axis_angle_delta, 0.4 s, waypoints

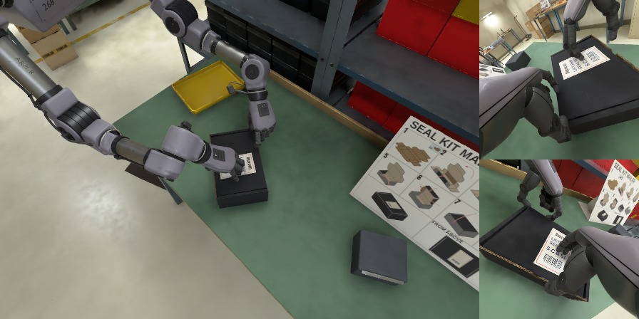R 587 -147 100, -15 3 -99, 84 53 -11, 69, tips 15 6 124, 24 88 125, 5 93 126, -14 88 122, -37 88 110. L 631 11 80, -10 -9 -99, -68 73 0, 31, tips 15 -15 109, 24 -78 111, 5 -44 74, -11 -40 66, -27 -37 60. Base. Camera 861 -495 841, -27 45 -85, 90 42 -6

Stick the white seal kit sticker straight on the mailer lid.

right position: -0.7 -0.5 3.5; rotation: -0.30 0.95 0.01 0.8; gripper: 6.7; thumb: 0.0 -0.2 0.0; index: 0.0 0.1 0.0; middle: 0.0 -0.4 0.0; ring: 0.0 0.2 0.0; little: 0.0 0.2 0.0
left position: -1.2 0.8 3.5; rotation: -0.10 0.05 -0.99 2.0; gripper: 4.3; thumb: -0.1 1.0 1.2; index: 0.1 -0.9 1.2; middle: 0.0 0.0 0.0; ring: 0.0 0.0 0.0; little: 0.0 0.0 0.0
base: 0.0 0.0 0.0
